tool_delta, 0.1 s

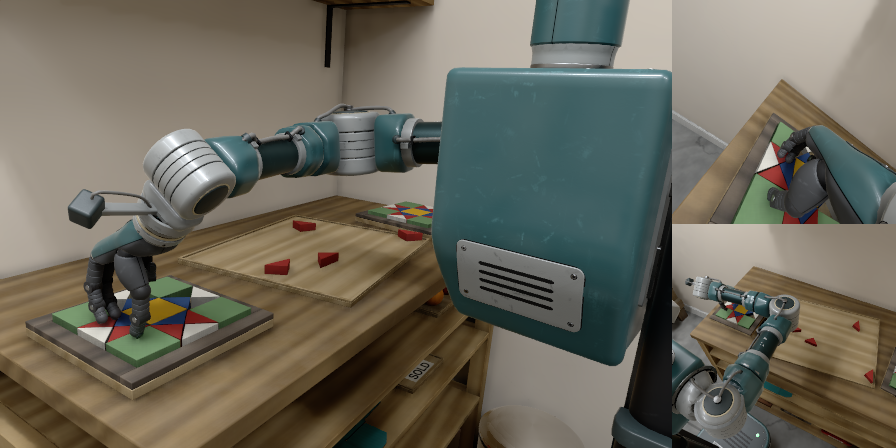R -248 283 566, -4 100 1, -81 -4 58, 41, tips 15 19 124, 24 74 125, 6 75 125, -10 41 65, -21 39 59. Base. Camera 330, 1 26 97, 100 -5 0

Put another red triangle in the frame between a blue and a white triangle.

R500500494500500500495t500504500i500496500m500496500r500500500l501500499 B500500500
